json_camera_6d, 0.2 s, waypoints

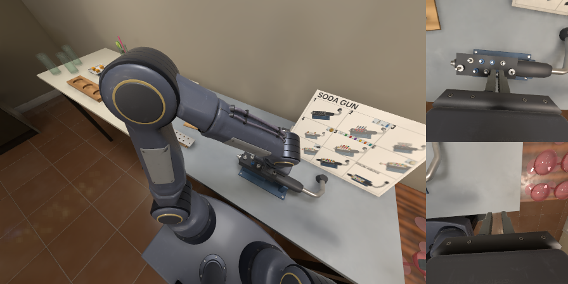R 513 295 327, 0 58 81, 84 44 -32, 20. L 206 96 547, 16 35 92, 84 44 -32, 6. Base. Head 33 54. Camera 620, 0 -58 -81
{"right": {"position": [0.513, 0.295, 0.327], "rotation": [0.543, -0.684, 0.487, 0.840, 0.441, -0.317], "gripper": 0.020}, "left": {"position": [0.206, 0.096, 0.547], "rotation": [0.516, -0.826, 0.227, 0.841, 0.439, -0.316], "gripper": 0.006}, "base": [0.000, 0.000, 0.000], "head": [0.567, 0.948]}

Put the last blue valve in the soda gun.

{"right": {"position": [0.513, 0.294, 0.327], "rotation": [0.543, -0.684, 0.487, 0.840, 0.441, -0.318], "gripper": 0.020}, "left": {"position": [0.206, 0.105, 0.560], "rotation": [0.519, -0.823, 0.232, 0.840, 0.441, -0.317], "gripper": 0.000}, "base": [0.000, 0.000, -0.001], "head": [0.562, 0.947]}
